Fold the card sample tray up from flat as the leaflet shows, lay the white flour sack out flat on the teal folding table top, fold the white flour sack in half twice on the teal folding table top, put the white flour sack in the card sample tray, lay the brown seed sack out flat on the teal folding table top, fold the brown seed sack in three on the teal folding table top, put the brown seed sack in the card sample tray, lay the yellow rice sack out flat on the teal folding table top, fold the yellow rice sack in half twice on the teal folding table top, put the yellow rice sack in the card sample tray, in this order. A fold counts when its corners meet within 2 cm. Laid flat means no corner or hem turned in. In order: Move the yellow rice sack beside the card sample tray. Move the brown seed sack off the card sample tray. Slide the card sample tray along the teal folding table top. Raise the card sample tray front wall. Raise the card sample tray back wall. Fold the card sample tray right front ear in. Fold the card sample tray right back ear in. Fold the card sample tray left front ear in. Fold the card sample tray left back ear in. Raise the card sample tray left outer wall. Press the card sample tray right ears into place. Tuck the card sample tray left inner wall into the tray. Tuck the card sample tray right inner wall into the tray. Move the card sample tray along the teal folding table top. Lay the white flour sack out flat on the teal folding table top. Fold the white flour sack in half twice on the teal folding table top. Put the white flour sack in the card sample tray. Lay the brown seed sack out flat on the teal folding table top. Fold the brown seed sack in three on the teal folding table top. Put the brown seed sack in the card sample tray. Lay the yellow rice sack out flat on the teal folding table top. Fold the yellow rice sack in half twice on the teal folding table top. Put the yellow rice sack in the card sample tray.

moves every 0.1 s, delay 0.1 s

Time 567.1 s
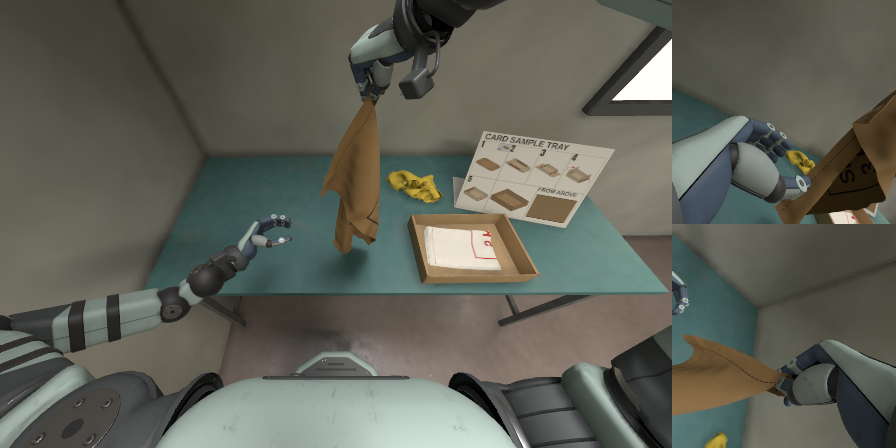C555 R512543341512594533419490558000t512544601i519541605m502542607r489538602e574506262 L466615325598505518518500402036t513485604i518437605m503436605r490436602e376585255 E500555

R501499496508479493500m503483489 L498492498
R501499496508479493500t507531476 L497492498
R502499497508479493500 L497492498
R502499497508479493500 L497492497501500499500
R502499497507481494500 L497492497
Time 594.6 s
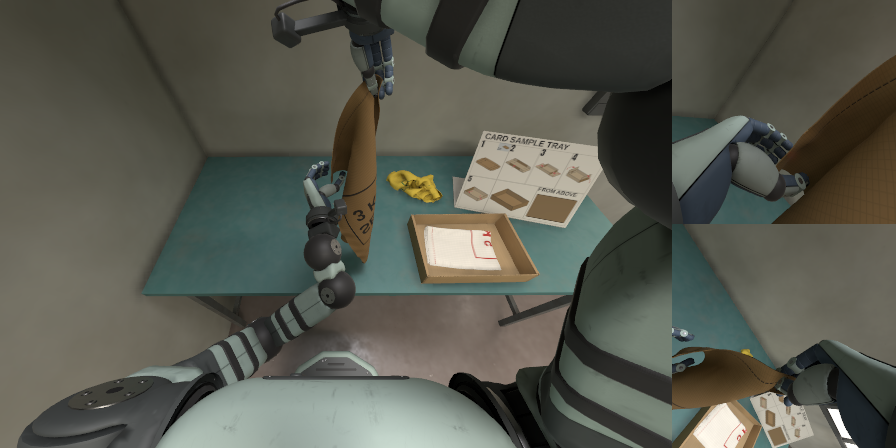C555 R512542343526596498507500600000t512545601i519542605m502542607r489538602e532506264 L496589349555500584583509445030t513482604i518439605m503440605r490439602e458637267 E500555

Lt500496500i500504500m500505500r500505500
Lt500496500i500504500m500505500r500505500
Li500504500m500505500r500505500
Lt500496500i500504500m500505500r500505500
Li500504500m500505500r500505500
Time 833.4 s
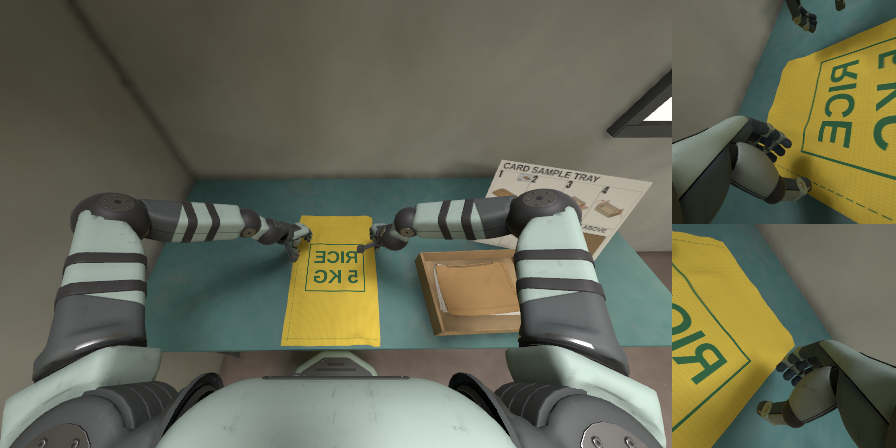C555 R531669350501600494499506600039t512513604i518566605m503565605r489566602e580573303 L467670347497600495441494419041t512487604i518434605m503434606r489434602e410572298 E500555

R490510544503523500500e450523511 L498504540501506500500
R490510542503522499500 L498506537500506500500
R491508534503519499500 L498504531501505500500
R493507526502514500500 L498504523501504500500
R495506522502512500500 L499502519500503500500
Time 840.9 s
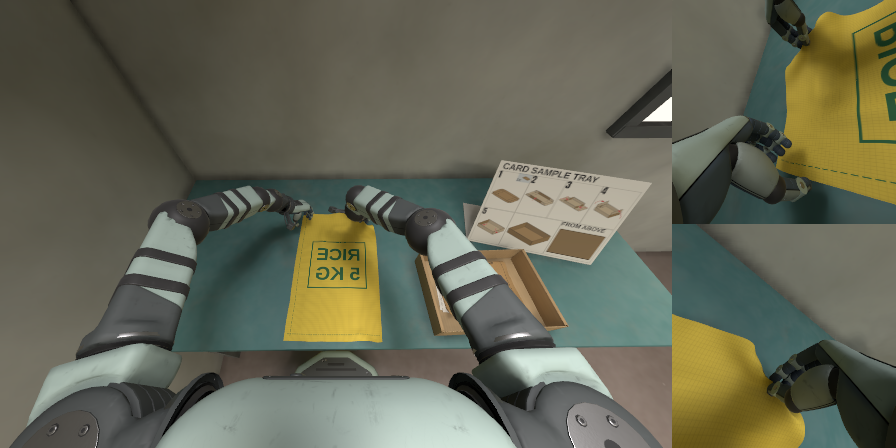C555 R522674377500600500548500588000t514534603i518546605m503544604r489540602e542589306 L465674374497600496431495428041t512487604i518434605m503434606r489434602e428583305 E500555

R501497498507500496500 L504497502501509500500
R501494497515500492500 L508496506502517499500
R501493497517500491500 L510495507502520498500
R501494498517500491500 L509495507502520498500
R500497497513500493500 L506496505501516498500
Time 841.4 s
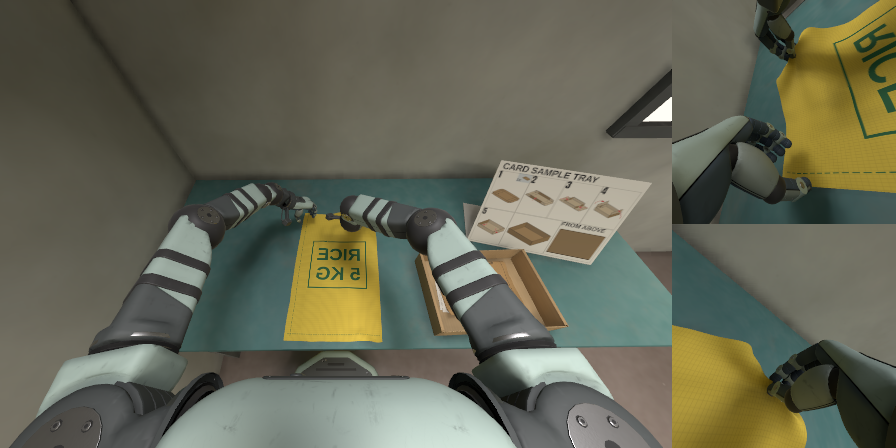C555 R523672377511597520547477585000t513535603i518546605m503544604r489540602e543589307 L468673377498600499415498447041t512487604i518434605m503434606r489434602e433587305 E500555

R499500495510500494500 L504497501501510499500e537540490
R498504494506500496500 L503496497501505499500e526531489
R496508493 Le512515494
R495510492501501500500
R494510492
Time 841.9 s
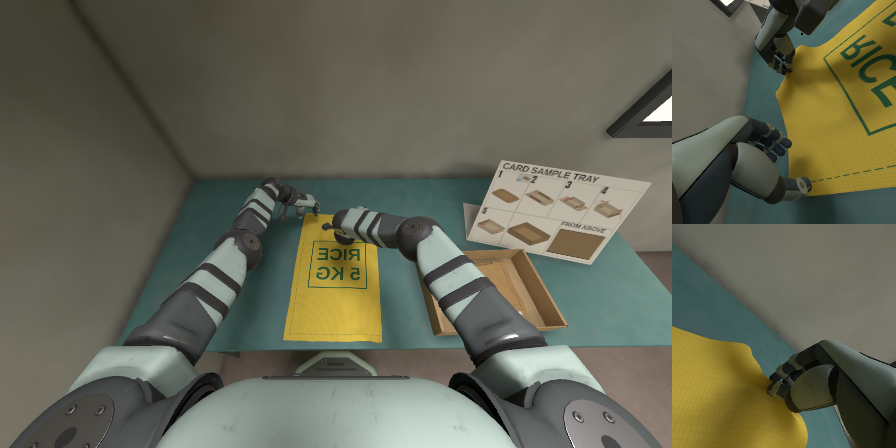C555 R521674376518593533545463581000t513535603i518546605m503543604r489540602e538593305 L469672379500600500409500459041t512487604i518434605m503434606r489434602e448602302 E500555

R493511492
R494510492
R495510492
R495510492
R497507494
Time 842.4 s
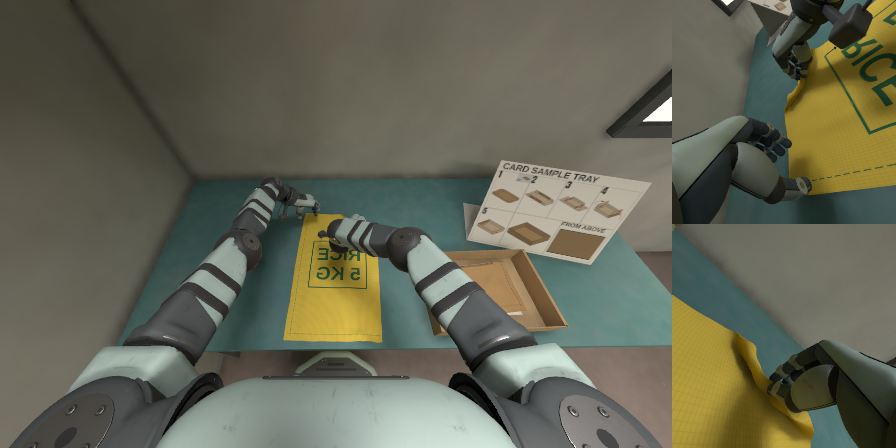C555 R518680372518593533545463581000t513535603i518546605m503543604r489540602e534599302 L469672379500600500409500459041t512487604i518434605m503434606r489434602e448602301 E500555

hold
R500499498
hold
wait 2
R504495502503494499500
R507491506505489498500
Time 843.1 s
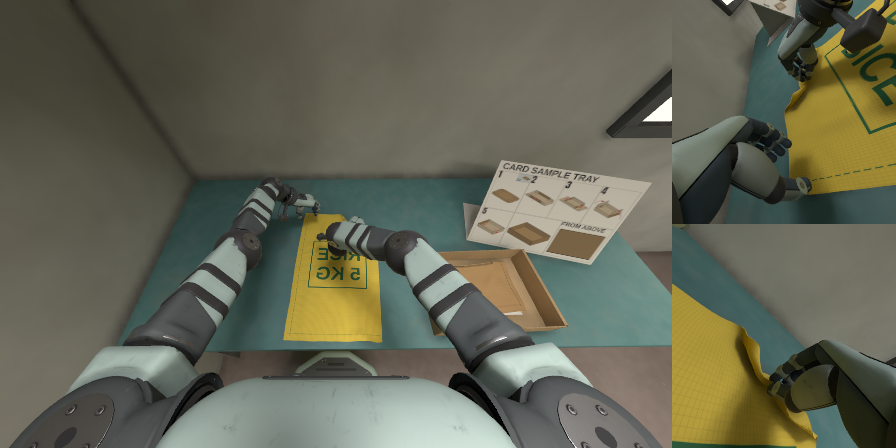C555 R517681371518592533544462581000t513535603i518546605m503543604r489540602e533600301 L469672379500600500409500459041t512487604i518434605m503434606r489434602e448602302 E500555

R509491507506488498500 L501498496
R508492506506487498500
R508494505505487498500
R509496505504486499500
R509498505503486500500
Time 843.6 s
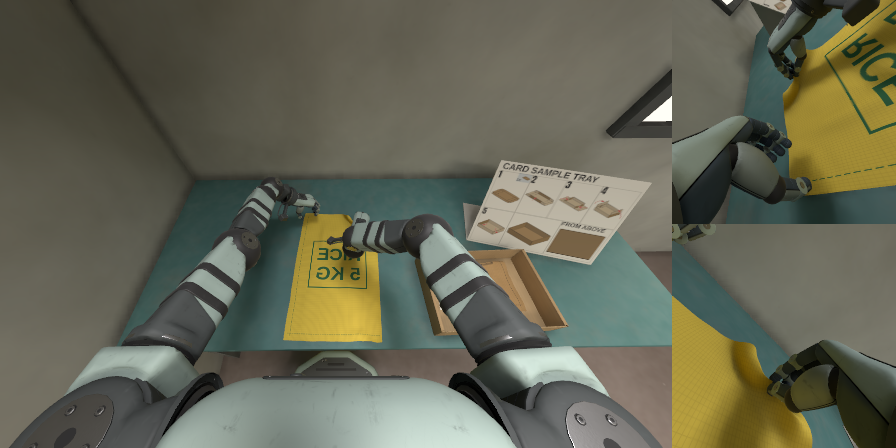C555 R521677376512588547522452585000t514535603i518546605m503543604r489540602e541592306 L469672379500600500409500459041t512487604i518434605m503434606r489434602e447601302 E500555

R510500505503486500500
R510500505503486499500
R509499505503486500500
R506499503502491500500
hold
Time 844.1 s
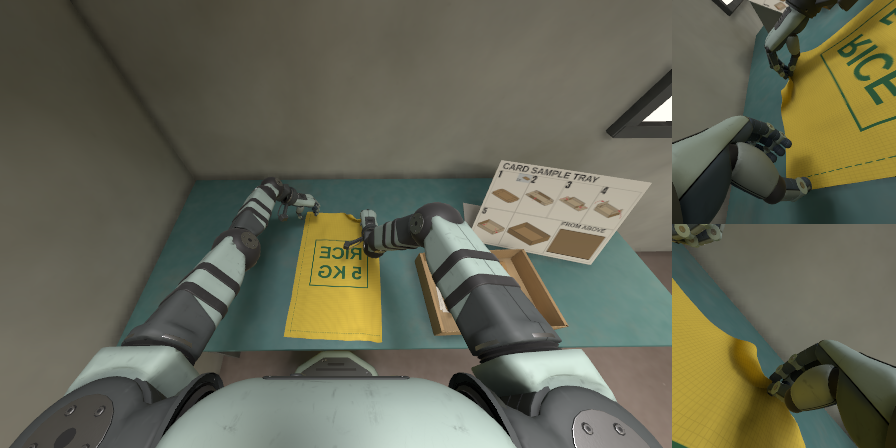C555 R525677380500585553499447585000t514535603i518546605m503543604r489540602e544586307 L469672379500600500409500459041t512487604i518434605m503434606r489434602e447601302 E500555

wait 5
R500499499
hold
hold
R499490498501498500500
R499480497502496500500
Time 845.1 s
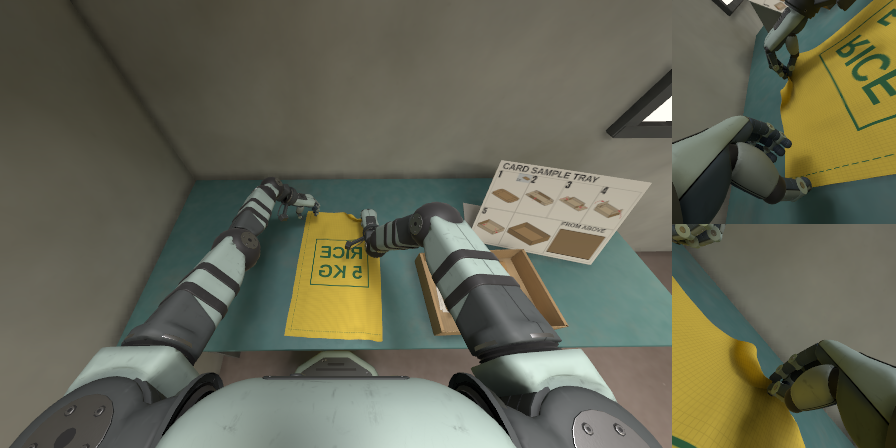C555 R525677380499585553498447585000t514535603i518546605m503543604r489540602e544586307 L469672379500600500409500459041t512487604i518434605m503434606r489434602e447601302 E500555

R499476497503496500500
R499477498503496500500
R500481501503496500500
R502485504504495501500
R505492509505495501500
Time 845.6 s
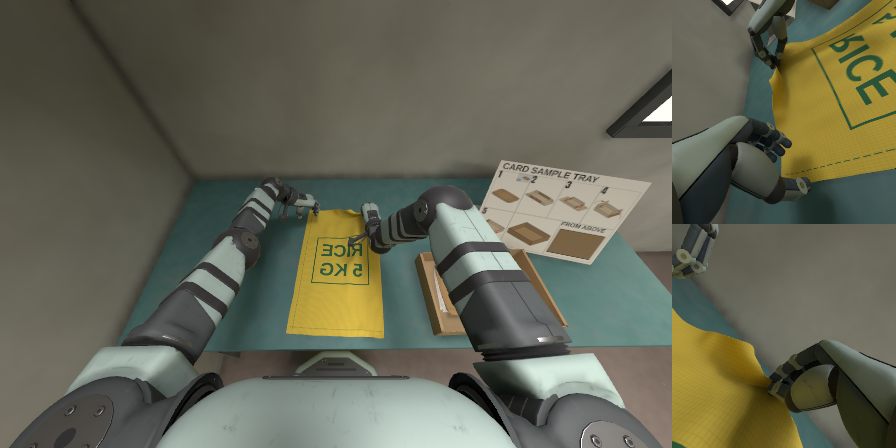C555 R524666380495582557492443582000t514535603i518546605m503543604r489540602e543576309 L469672379500600500409500459041t512487604i518434605m503434606r489434602e447601302 E500555

R507497513506495501500
R508500515507495501500
R508500514507496501500
R504499508504497501500
hold
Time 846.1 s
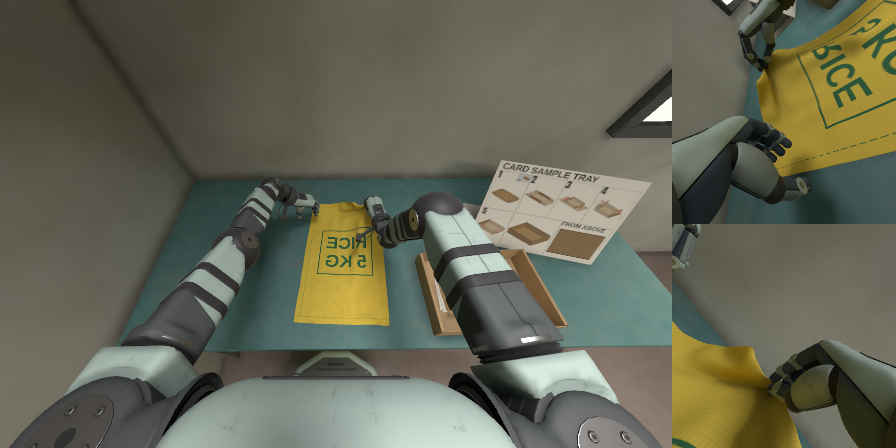C555 R527664387488575565486434574000t514535603i518546605m503543604r489540602e542581308 L469672379500600500409500459041t512487604i518434605m503434606r489434602e447601302 E500555

hold
hold
hold
hold
R500507499499506500500
R498515498498511500500
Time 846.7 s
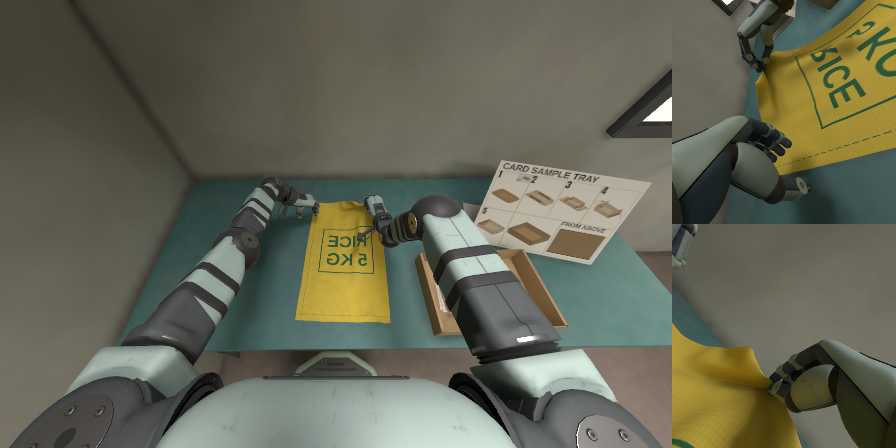C555 R527664388487574566486433573000t514535603i518546605m503543604r489540602e542581308 L469672379500600500409500459041t512487604i518434605m503434606r489434602e447601302 E500555

R497516497497512499500
R496513495497512499500
R494509492496512500500
R492506489494511501500
R491505488493510501500
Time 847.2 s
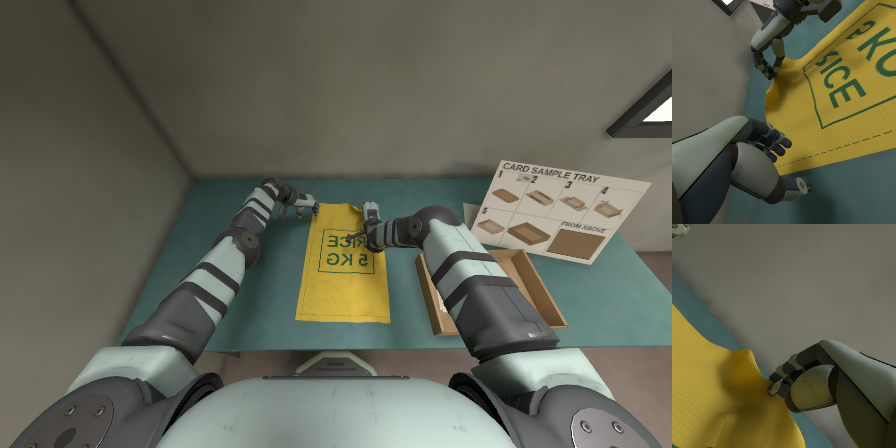C555 R526672386501578562502438578000t514535603i518546605m503543604r489540602e544588307 L469672379500600500409500459041t512487604i518434605m503434606r489434602e447601302 E500555

R490505488493510500500
R490505489494510500500 Le491490504
R491504490494509501500 L499497494
R494503491496506501500 L496495490500497501500
R496502493498503500500 L493494484500494500500
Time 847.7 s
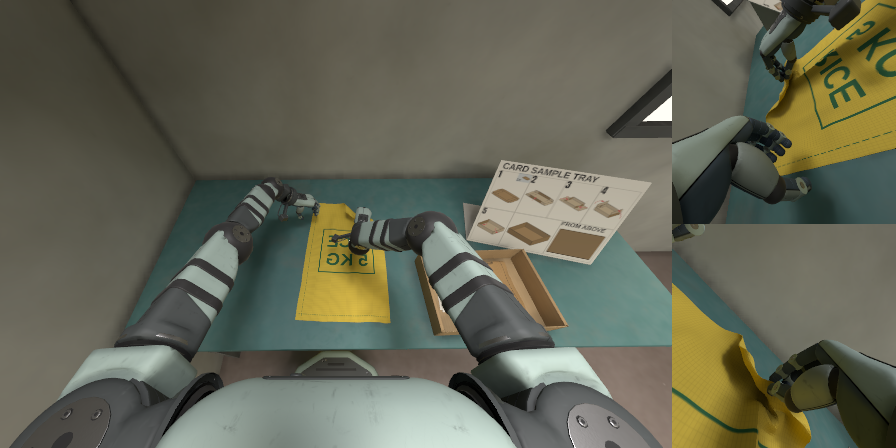C555 R521676380511586550519448584000t514535603i518546605m503543604r489540602e543591306 L469672379500600500409500459041t512487604i518434605m503434606r489434602e442596304 E500555

R496501493 L493494480500493499500
R496501493 L491494477499491500500e474471499
R497502493 L489493475499490500500
R497502493 L488493475500490500500
R496502493 L488493475500490500500
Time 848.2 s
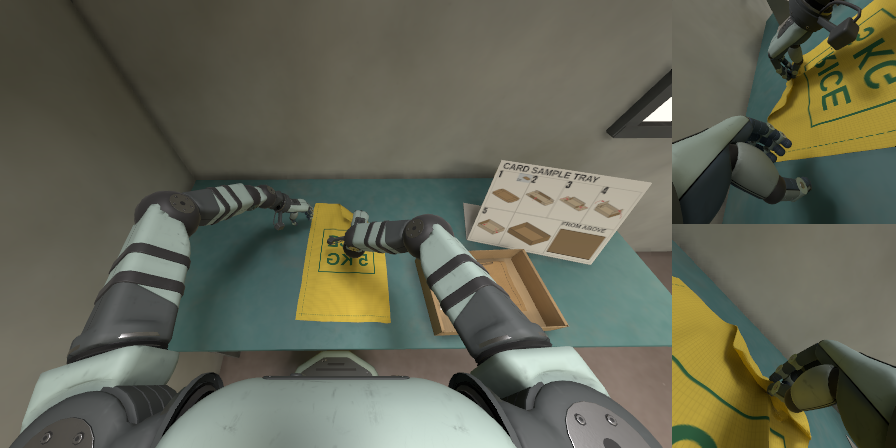C555 R519677377512587549521450584000t514535603i518546605m503543604r489540602e542593306 L464669369500600500416500445041t512487604i518434605m503434606r489434602e424576305 E500555

R496502493 L488493475499489500500
R497502493 L488493475499489500500
R497502493 L488492475500490500500
R496502493 L488493476500490500500
R496502493 L488493476500489500500
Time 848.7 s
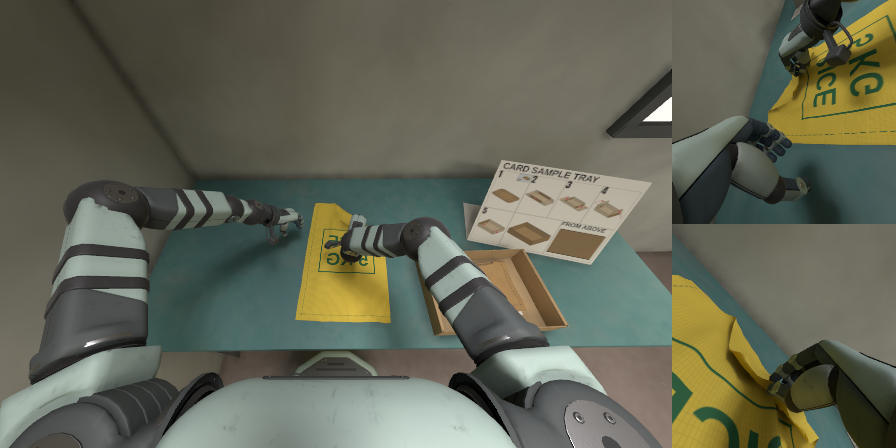C555 R517679374512587549521450584000t514535603i518546605m503543604r489540602e541594305 L457665356500600500429500430041t512487604i518434605m503434606r489434602e411566299 E500555

R497502493 L487493476500489500500
R498502493 L487492476499489500500e480494486
R498502494 L489493479499490500500
R498500496 L494496487
R500499498
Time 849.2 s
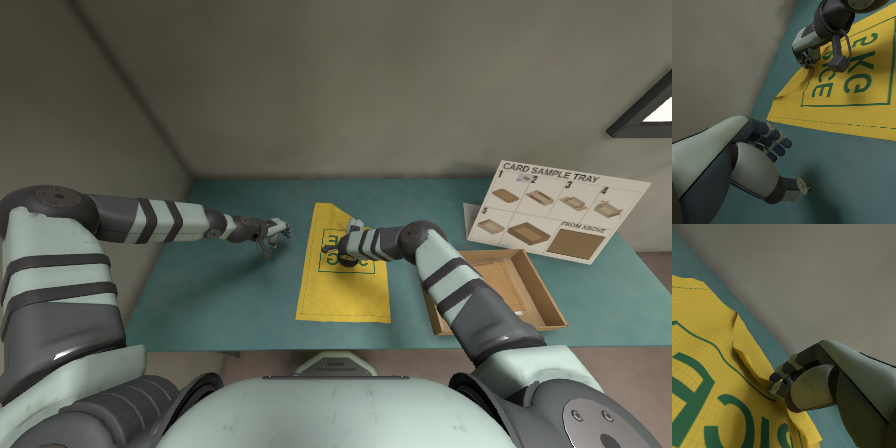C555 R515681371512587548521450584000t514535603i518546605m503543604r489540602e540596304 L450662344500600500445500416041t512487604i518434605m503434606r489434602e400561292 E500555

L501500499500500500500
hold
hold
Rt506537475
Rt505533479i498478488m501492495r500502500
Rt501512494i499494496m500504499r500508500
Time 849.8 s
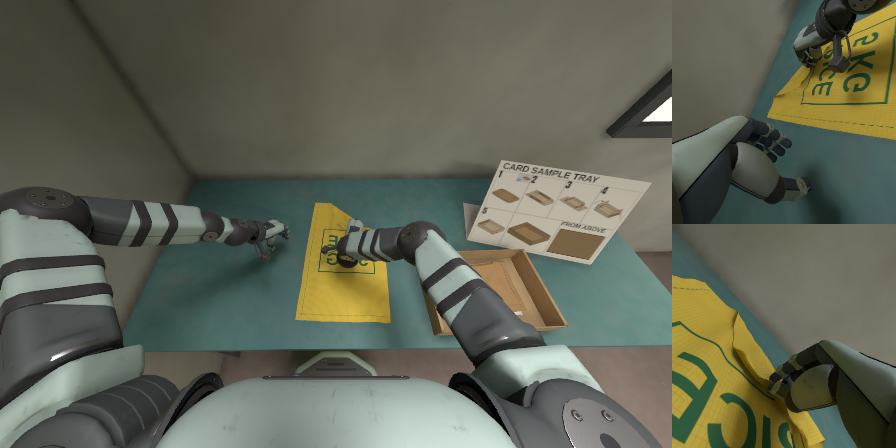C555 R515681371512587549521450584000t514535603i518546605m503543604r489540602e540596304 L450662343500600500446500416041t512487604i518434605m503434606r489434602e399561291 E500555

Rt499488501i500512500m500514501r498523502
Rt499480501i500517500m499515500r499521500
Rt499477502i500518501m500516501r501514499
Rt500487501i500509500m500509500r502506499
Rt500496500i500502500m500504500
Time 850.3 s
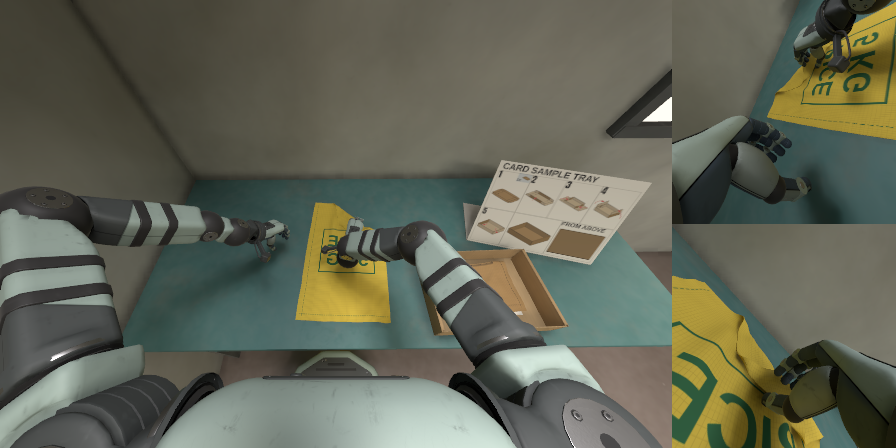C555 R515681371512587549521450584029t513519604i518561605m503560605r489561603e540596304 L450662343500600500446500416041t512487604i518434605m503434606r489434602e400561291 E500555

Rr500501500
hold
hold
R501499499
hold
R501498499
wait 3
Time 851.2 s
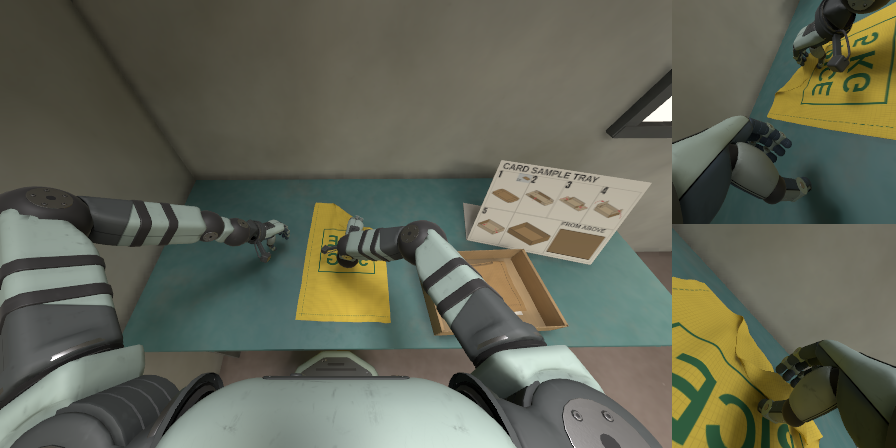C555 R515680371512587548521450584035t513515604i518563605m503564605r489563602e540596304 L450662343500600500446500416041t512487604i518434605m503434606r489434602e400561291 E500555

R502493498498498501500
R503484498494494501500
R505479498492492501500
R505478497491491501500
R507479492490490502500
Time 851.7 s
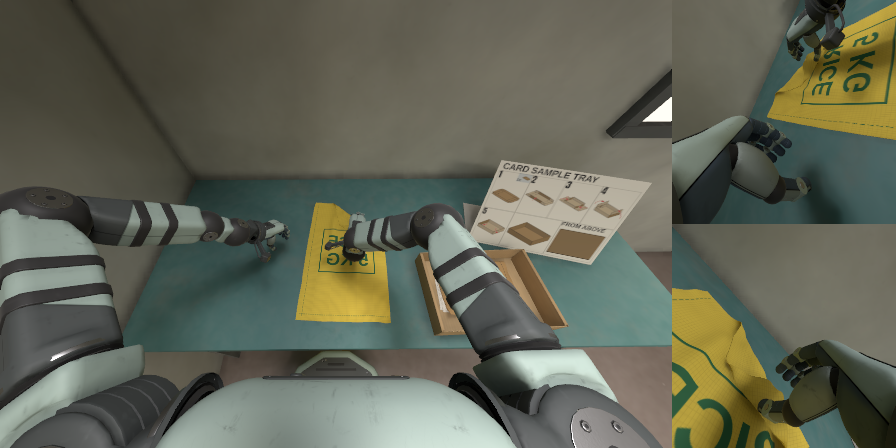C555 R516674370507591542513458590035t513515604i518563605m503564605r489563602e545587308 L450662343500600500446500416041t512487604i518434605m503434606r489434602e400561291 E500555

R511479486490490502500
R517479478490491502500
R521478470490490503500e533461497
R523479465490490503500e537462492
R524480464490490503500
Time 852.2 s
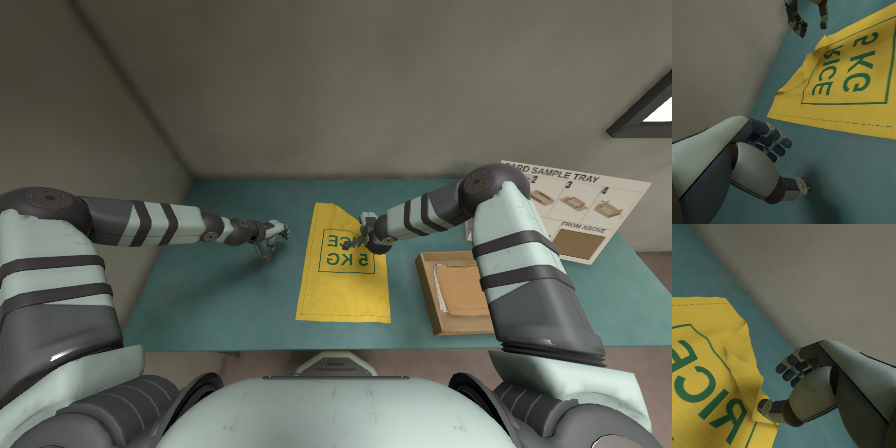C555 R523663359497597524497475597035t513515604i518563605m503564605r489564602e558564309 L450662343500600500446500416041t512487604i518434605m503434606r489434602e400561291 E500555

R524479464489489503500
R523479465489489503500 L501499499
R517485474493492502500
R508493488497497501500
hold
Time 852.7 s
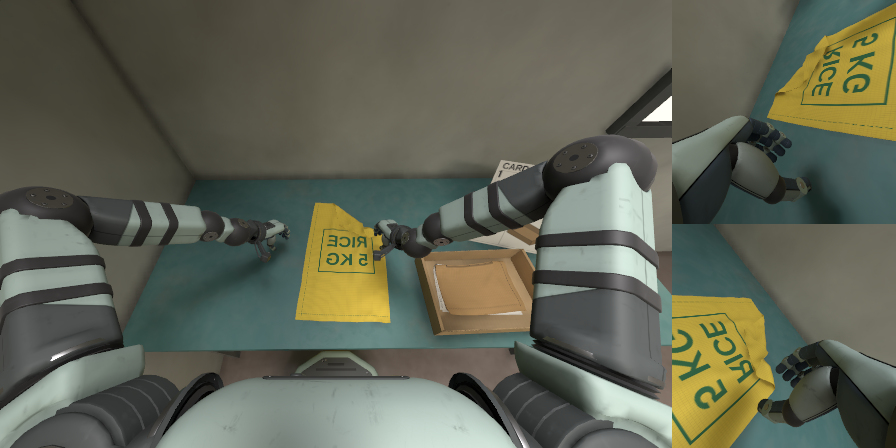C555 R533653343490599508481490598035t513515604i518563605m503564605r489563602e576547301 L450662343500600500446500416041t512487604i518434605m503434606r489434602e399561291 E500555

hold
hold
hold
B499500500
B491499500
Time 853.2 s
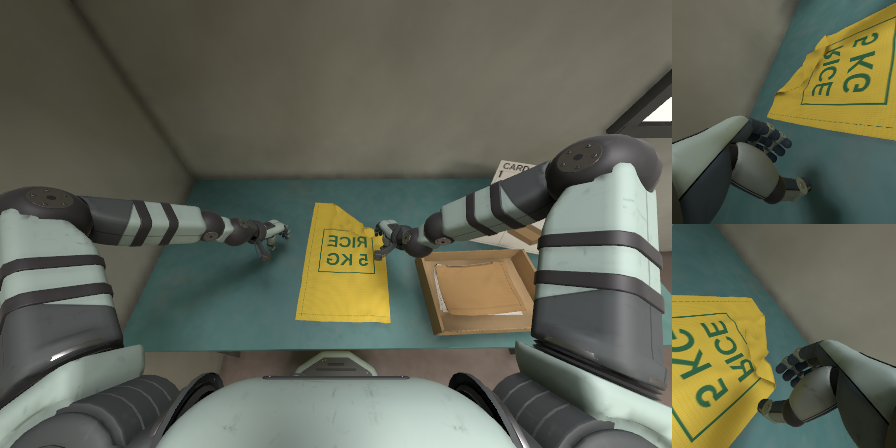C555 R533653342490599507481491598035t513515604i518563605m503564605r489564602e577547300 L450662343500600500446500416041t512487604i518434605m503434606r489434602e399561291 E500555

B476498500
B461496501
B451495501
B446495501
B445495500
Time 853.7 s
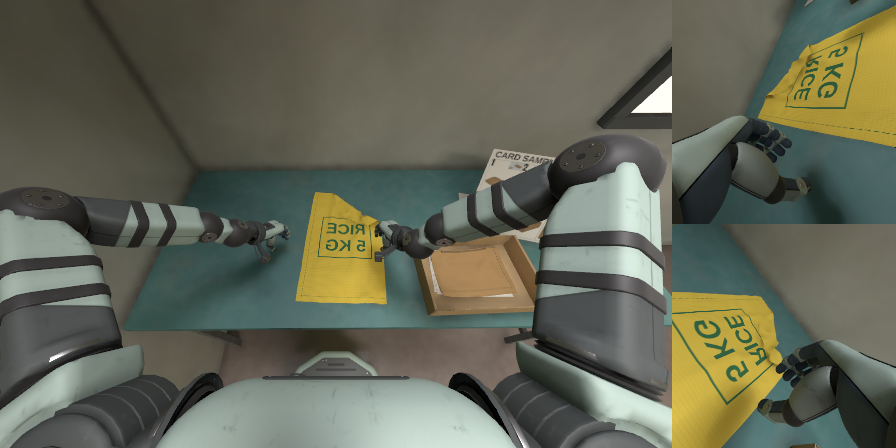C555 R533653341490599507481491598035t513515604i518563605m503564605r489564602e577546303 L450662342500600500446500416041t512487604i518434605m503434606r489434602e399561293 E500555

B450496500
B459497501
B473498501
R499501502 B488498500
hold
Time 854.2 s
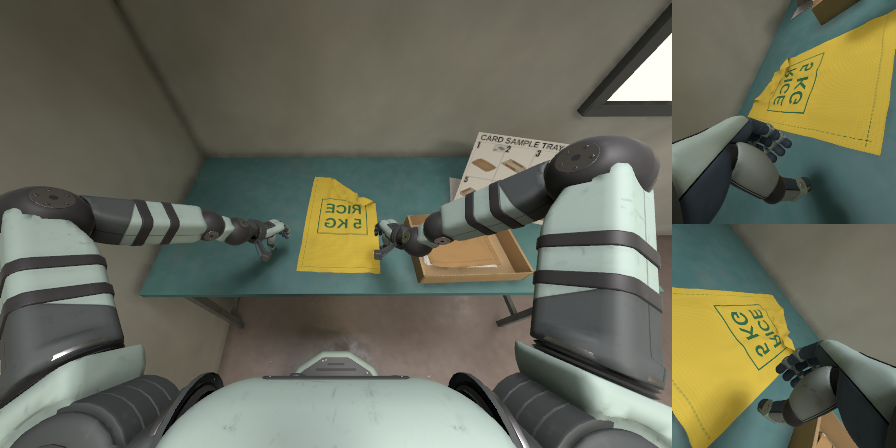C555 R533653344490599507481491598035t513515604i518563605m503564605r489564602e576547304 L450662345500600500446500416041t512487604i518434605m503434606r489434602e399562294 E500555

hold
hold
hold
hold
hold
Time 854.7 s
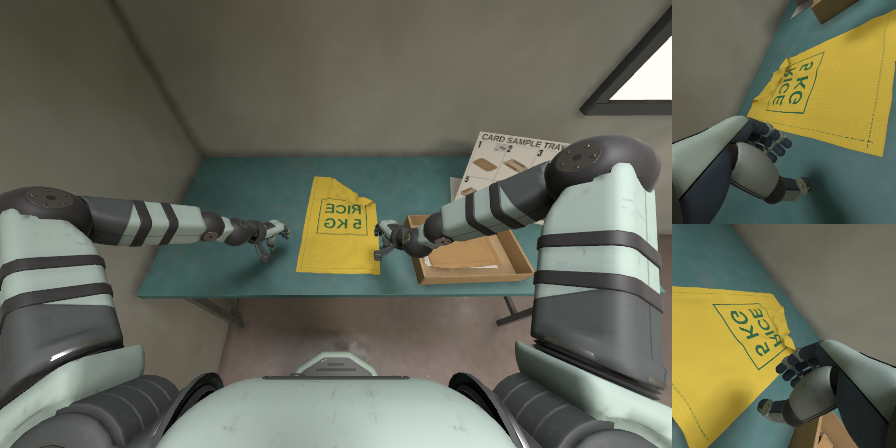C555 R533654342490599507481491598035t513515604i518563605m503564605r489564602e577547300 L450662343500600500446500416041t512487604i518434605m503434606r489434602e399561291 E500555

hold
hold
hold
hold
Re511506498
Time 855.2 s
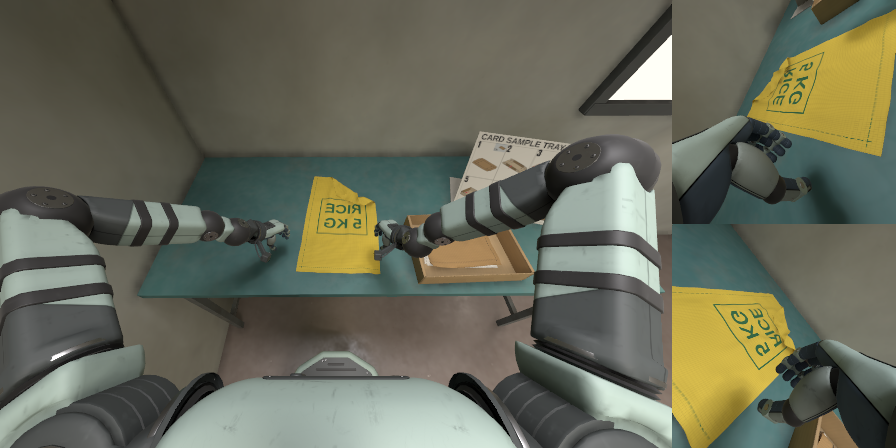C555 R533654342490599507481491598035t513515604i518563605m503564605r489564602e577547300 L450662343500600500446500416041t512487604i518434605m503434606r489434602e399561291 E500555

Re521515496
R500499499e524519495
Re523520494
Re520520494
hold
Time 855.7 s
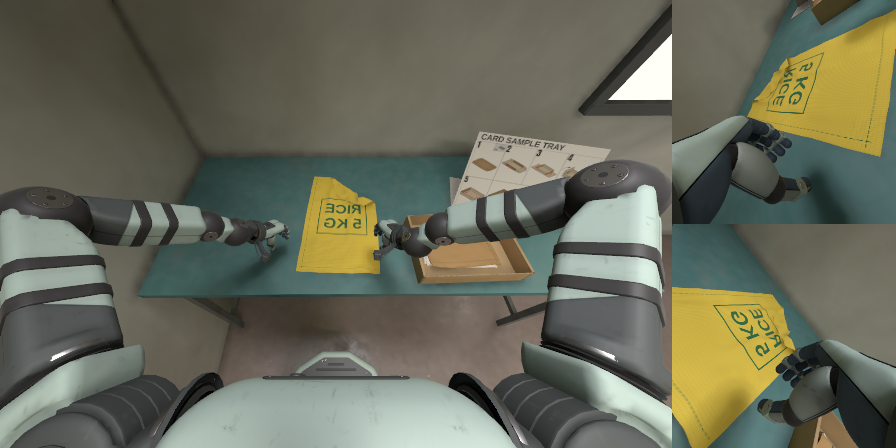C555 R533654343490599507482491598035t513515604i518563605m503564605r489564602e586554298 L450662343500600500446500416041t512487604i518434605m503434606r489434602e399561291 E500555

hold
hold
hold
hold
R498517491496495497500t500499500i500501500m500501500r500502500 L514511491497495502500t500499500i500501500m500501500
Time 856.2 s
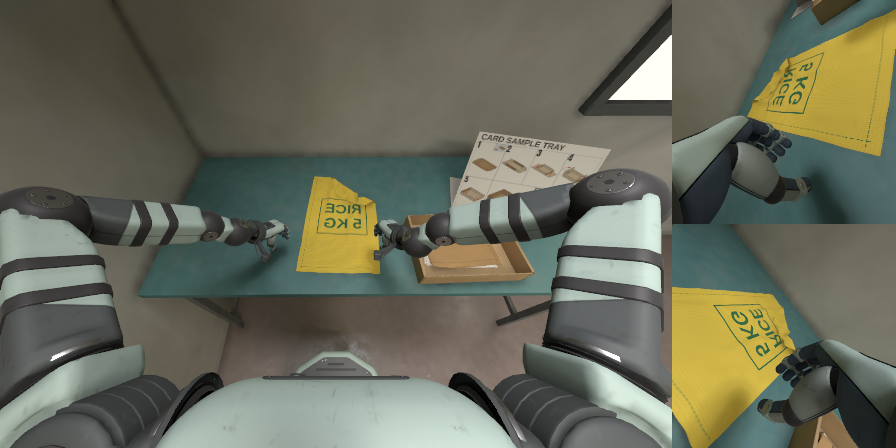C555 R533654343490599507482491598035t513515604i518563605m503564605r489564602e589557298 L450662343500600500446500416041t512487604i518434605m503434606r489434602e399561291 E500555

R496535483492490494500 L527523483494491503500
R496542480490488492500r500501500 L533528481494490503500
R496541481490489492500 L531527483494489503500
R497537484492491494500e484523510 L524526486495491503500
R498531488495494496500e489524507 L515524489497495502500
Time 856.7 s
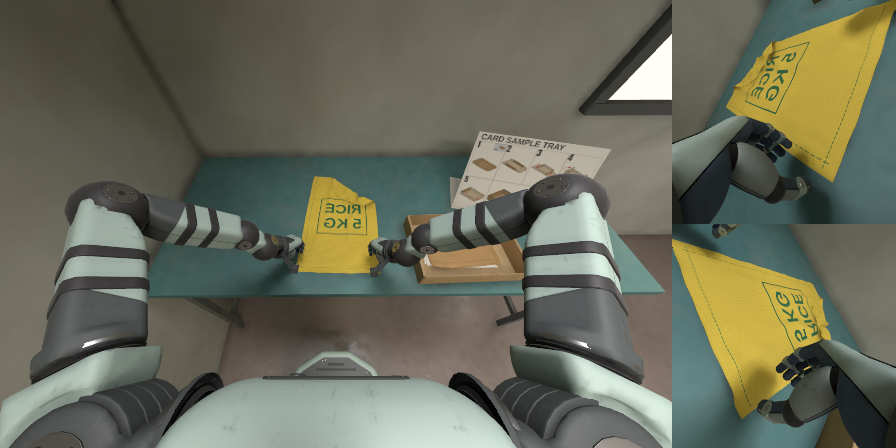C555 R531673334502600491464509593037t512514604i518564605m503565605r489565602e581564303 L463674335496599489461488409039t513487604i518435605m503435606r489434602e412567300 E500555

R498525493 L508522493499498501500
R499520495 L502519495
R500511487501500501500 L499511485501500499500
R501503476502500501500 L499504473502500499500
R502501469502500501500 L498502464502500499500r500501500e487508494
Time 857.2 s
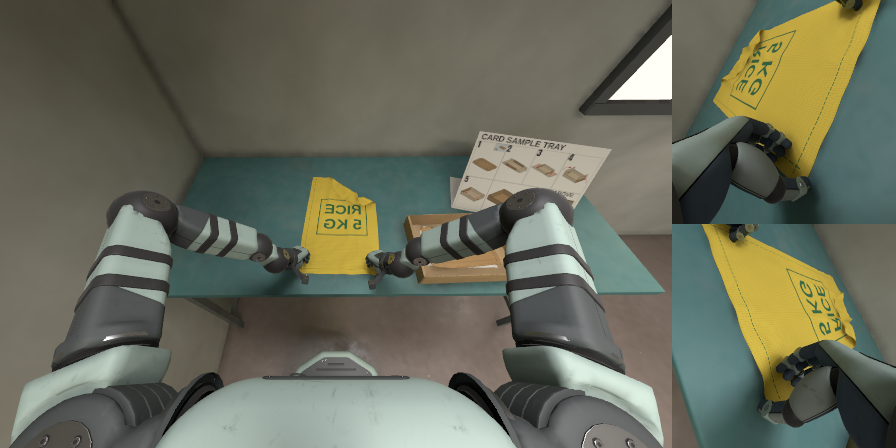C555 R531683328504599489461512591037t512514604i518564605m503565605r489565602e578573304 L466683330496599489464488407039t513487604i518435605m503436605r489434602e418575303 E500555

R502501469503500501500 L497503463503500499500e486509494
R501501471504500502500 L497503466504500499500
R501502474506500503500 L498503469505500498500
R501502483509500503500m500500501e514521491 L499504479508500497500e488519491
R500503491512501504500e515529488 L499505489512500496500m501499500e488527489
